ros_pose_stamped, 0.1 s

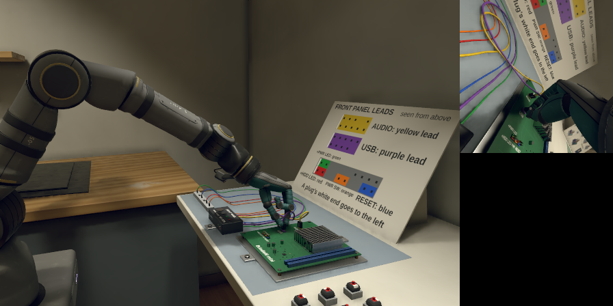R 597 -34 817, 7 -40 -91, 99 -8 11, 0, tips 13 33 105, 14 46 105, 5 37 53. Base. Camera 256 -660 1108, 33 92 -20, 94 -34 -2
pose: {position: {x: 0.5971, y: -0.0345, z: 0.8168}, orientation: {x: 0.727, y: 0.654, z: -0.108, w: 0.176}}
gripper: {position: 0.0000}
thumb: {thumb_x: 0.0127, thumb_y: 0.0328, thumb_z: 0.1046}
index: {index_x: 0.0136, index_y: 0.0459, index_z: 0.1053}
middle: {middle_x: 0.0055, middle_y: 0.0372, middle_z: 0.0534}
base: {forward: 0.0000, left: 0.0000, turn_left: 0.000}

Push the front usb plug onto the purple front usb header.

pose: {position: {x: 0.5970, y: -0.0339, z: 0.8154}, orientation: {x: 0.728, y: 0.654, z: -0.104, w: 0.174}}
gripper: {position: 0.0004}
thumb: {thumb_x: 0.0137, thumb_y: 0.0410, thumb_z: 0.1019}
index: {index_x: 0.0148, index_y: 0.0388, index_z: 0.1026}
middle: {middle_x: 0.0054, middle_y: 0.0372, middle_z: 0.0532}
base: {forward: 0.0000, left: -0.0001, turn_left: 0.001}
